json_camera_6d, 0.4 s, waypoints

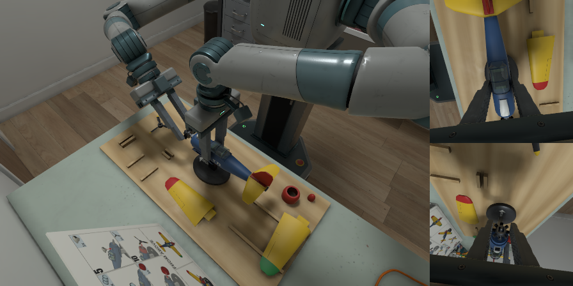R -82 -32 693, 52 81 27, 66 -58 48, 35. L -5 17 645, -2 62 79, -66 58 -47, 42. Base. Camera 1427, 2 -62 -79
{"right": {"position": [-0.082, -0.032, 0.693], "rotation": [-0.545, 0.064, 0.836, 0.661, -0.581, 0.475], "gripper": 0.035}, "left": {"position": [-0.005, 0.017, 0.645], "rotation": [0.749, 0.529, -0.399, -0.662, 0.583, -0.471], "gripper": 0.042}, "base": [0.000, 0.000, 0.000]}

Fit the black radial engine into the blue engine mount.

{"right": {"position": [-0.072, -0.024, 0.687], "rotation": [-0.545, 0.064, 0.836, 0.660, -0.581, 0.475], "gripper": 0.000}, "left": {"position": [-0.006, 0.018, 0.644], "rotation": [0.749, 0.528, -0.401, -0.662, 0.583, -0.471], "gripper": 0.027}, "base": [0.000, 0.001, -0.001]}
